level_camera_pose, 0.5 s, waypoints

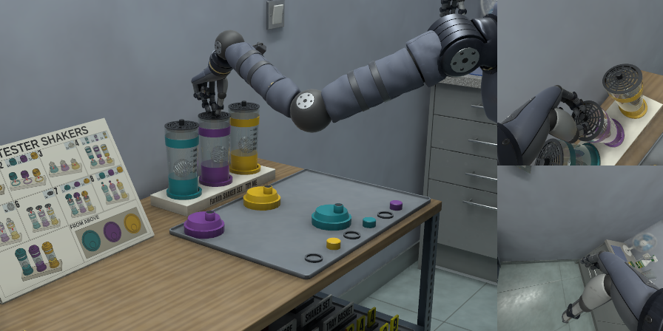R 568 289 2206, 0 100 0, -22 0 98, 96, tips 15 -12 123, 21 106 124, 4 106 125, -13 107 122, -28 104 102. L -91 506 2009, -1 100 7, 54 6 -84, 22, tips 14 -28 124, 24 -65 125, 6 -65 125, -10 -40 60, -22 -39 55. Base. Camera 738, 0 31 95, 100 0 0
R642572801500600500478500598096t500500500i500500500m500500500r500500500l500500500 L477627752499600507554506416022t500500500i500500500m500500500r500500500l500500500 B500500500

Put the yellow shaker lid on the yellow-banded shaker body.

L480621750500600500549500413022t501500500r500500504l500499504
